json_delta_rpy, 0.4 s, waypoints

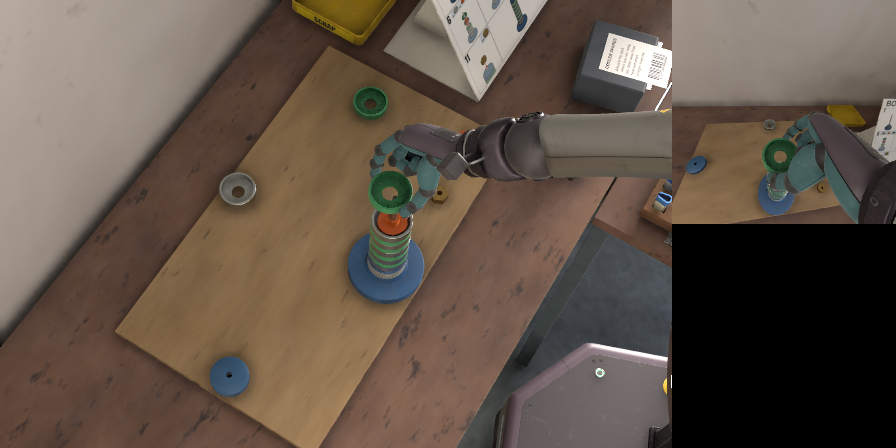R 551 -98 290, 35 35 -87, 71 -70 0, 36, tips 15 12 124, 15 80 125, 7 45 63, -10 43 56, -22 42 51. Camera 515 514 1500, 7 -41 -91, -98 -20 1

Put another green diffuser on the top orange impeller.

{"arm": {"position": {"x": -7.7, "y": -3.4, "z": -30.6}, "rotation": {"roll": 0.0, "pitch": 0.2, "yaw": 0.1}, "grip": 0.22, "thumb": {"thumb_x": 1.1, "thumb_y": 12.9, "thumb_z": -1.1}, "index": {"index_x": 0.7, "index_y": -11.9, "index_z": -1.2}, "middle": {"middle_x": 0.0, "middle_y": 0.0, "middle_z": -0.1}, "ring": {"ring_x": -0.1, "ring_y": 0.3, "ring_z": -0.2}, "little": {"little_x": 0.7, "little_y": -0.9, "little_z": 0.8}}}
